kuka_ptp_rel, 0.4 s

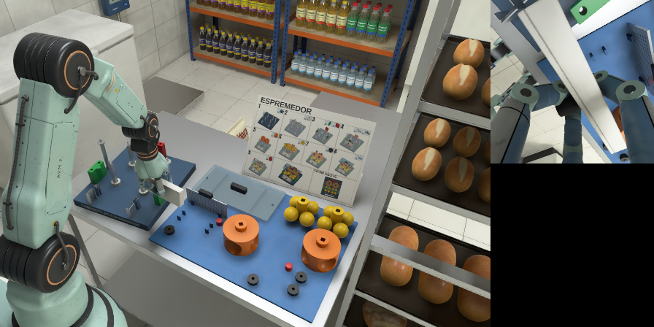R joints -10 17 124 -5 28 72, 381 65 155, 5 -1 -100, 53 -85 3, 0, tips 0 -2 144, 10 7 144, -7 5 143. Torso joints 273. Base. Camera -236 -592 1022, 65 37 -66, 50 -87 1

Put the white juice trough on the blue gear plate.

PTP_REL {A1 -14.29, A2 0.20, A3 0.73, A4 -5.12, A5 0.26, A6 17.39}
GRIP(15.3)
